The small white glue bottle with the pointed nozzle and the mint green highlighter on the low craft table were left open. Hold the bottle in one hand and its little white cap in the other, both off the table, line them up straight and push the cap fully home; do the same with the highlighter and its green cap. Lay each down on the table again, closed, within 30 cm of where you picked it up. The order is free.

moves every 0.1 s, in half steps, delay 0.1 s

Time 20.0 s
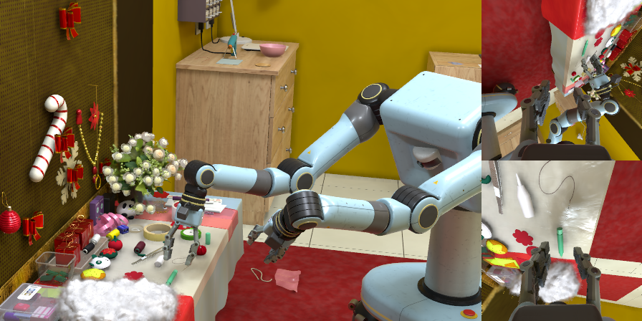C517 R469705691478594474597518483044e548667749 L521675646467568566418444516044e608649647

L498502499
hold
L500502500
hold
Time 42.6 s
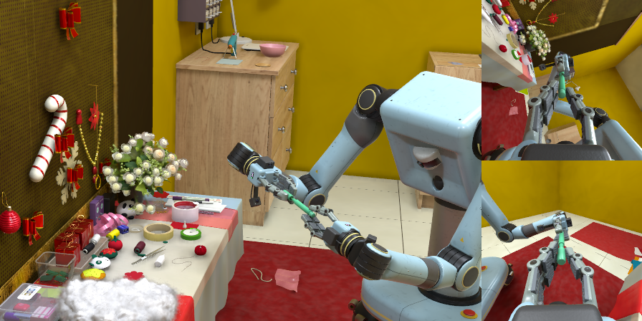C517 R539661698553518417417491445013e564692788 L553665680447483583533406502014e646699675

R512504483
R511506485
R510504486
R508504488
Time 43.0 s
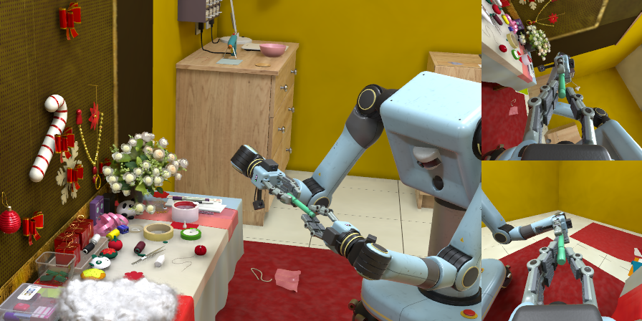C517 R542662694552517416416491446013e566694784 L553665680447483583533406502014e646699675

R507504490
R508504488
R510504486 L498500508
R509504484
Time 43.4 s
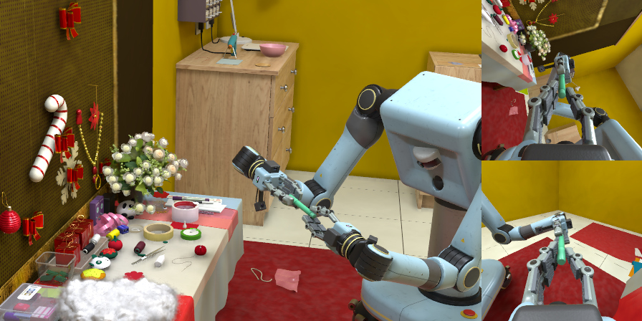C517 R542662693552517416416491446013e567694782 L554666679447483583533406502014e647699674

hold
R508502488
R510502488
hold
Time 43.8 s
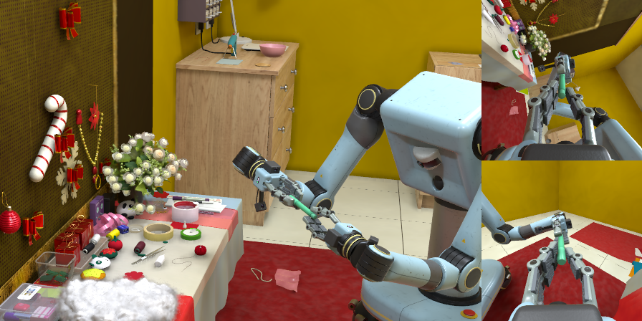C517 R543662692552518416416491446013e568694782 L554666678447483583533405502014e648699674

hold
hold
R504502495
R500502500
R498500506
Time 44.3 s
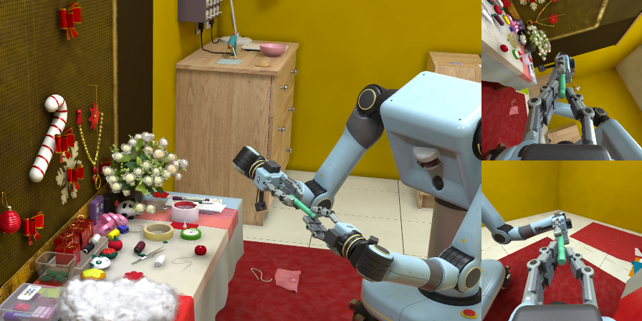C517 R543662692552518416416491446013e567694782 L554666678447483583533405502014e648699674

R498500506
R498500508
R496500505
R496502505
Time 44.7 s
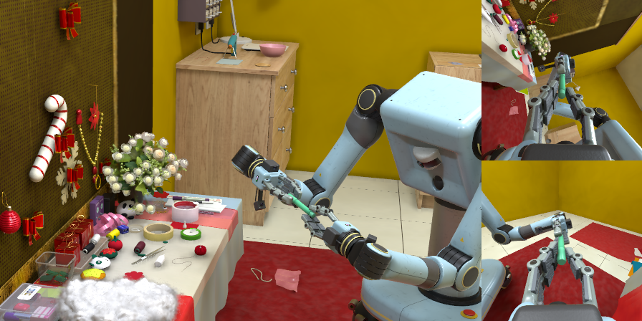C517 R542662694552517416416491446013e567694783 L553666680447483583533405502014e647699675

hold
hold
hold
R499502502500500500526
hold
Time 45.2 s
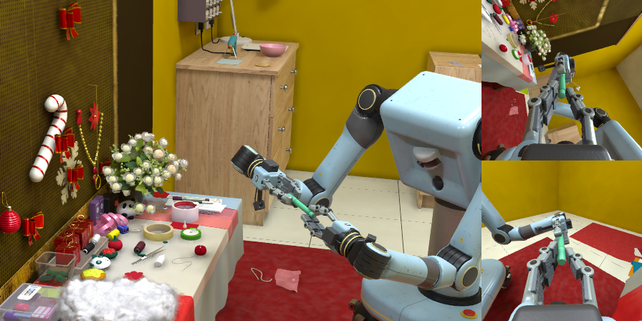C517 R542662694552517416416491446013e566694784 L553666680447483583533405502014e646699675

hold
hold
hold
hold
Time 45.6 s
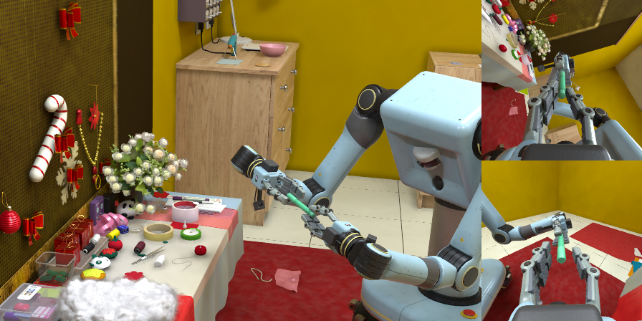C517 R541662694552517416416491446039e566694784 L553665680447483583533406502014e646699675

R496504499502500501500 L497504497498500499500
R491510495506500502500 L492506493495500496500
R481520486511502504500 L479510485489500488500
R470532476517504505500 L467516477482500482500
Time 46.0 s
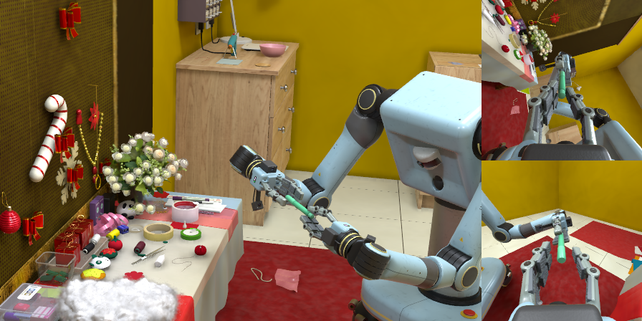C517 R540663694552519417416492446039e566694783 L552666679447485584532405503014e646698674

R461544465522504505500 L455522469476500476500
R456548459525504506500 L450524466473500473500
R455548455529504507500 L448526463473500473500
R458546454529502507500 L449526461473500473500
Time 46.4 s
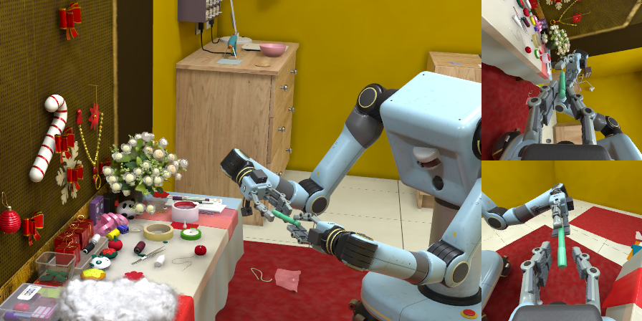C517 R533670687549532419415497447039e563691774 L544670674447506585517403517014e637692667

R459544450529502507500 L449526461471500470500
R459542448529502509500 L448524463471500470500
R460538446529500509500 L447524463471500472500
R461536444529498507500 L447526461471500472500
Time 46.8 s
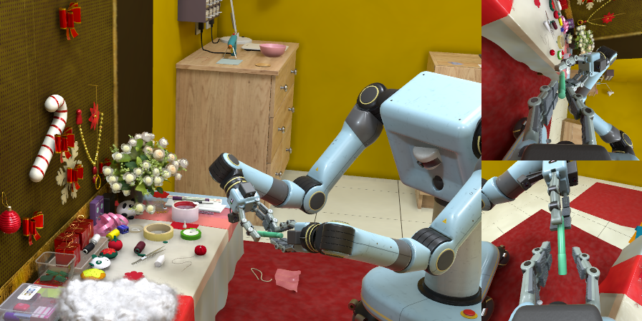C517 R523681675547552429415504447039e559683759 L532676665453535581495407538014e625681660

R463532445529498507500 L449524461471500472500
R464528445529498509500 L451522462470498474500
R469520451524498510500 L457520468473498477500
R474514461519498508500 L468516475481500482500
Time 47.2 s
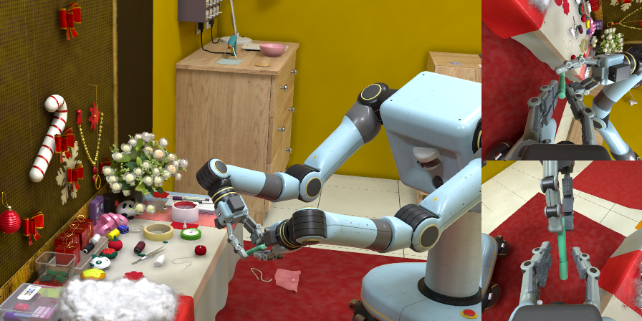C517 R516687664546567442416512446039e553669744 L521681657463559572479419555014e612664654

R482510476513498506500 L479510485487500488500
R491504489 L490504491
L497502497496498499500
hold
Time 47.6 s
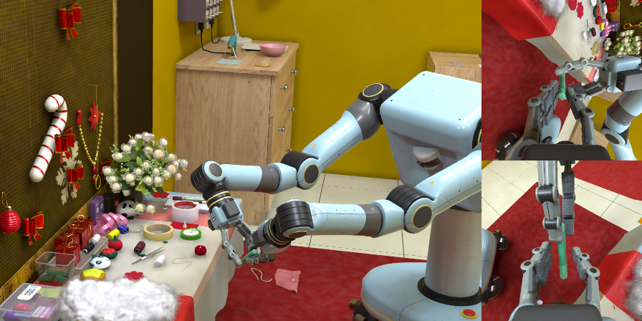C517 R513688659545573448417513446039e550658738 L517682654468567567473425561014e606651652

hold
hold
R499498498501500502500
R497494495501498502461
R499494496501498502500
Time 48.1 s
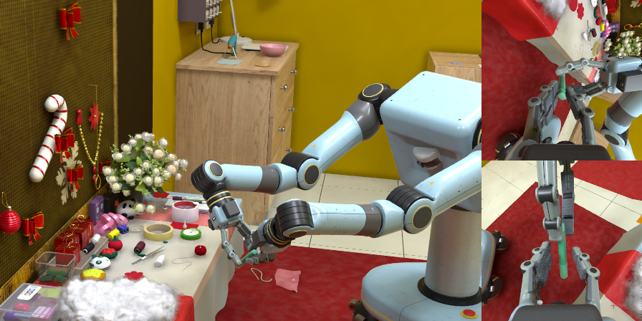C517 R513688659545573448417513446039e550658738 L517682654467567567473426561014e607651652

hold
L500502500
hold
hold
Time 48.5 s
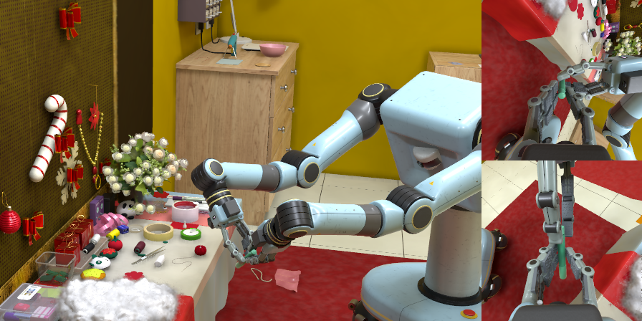C517 R513687658544574449417512446014e550656737 L517682654467567567473426561014e606651652

hold
hold
L502500501500500500529
hold
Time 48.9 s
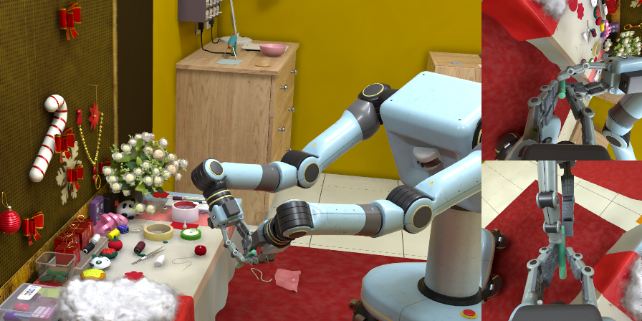C517 R513687658544574449417512446013e550656737 L517682654467567567473426561014e606651652

hold
L500502500
hold
hold
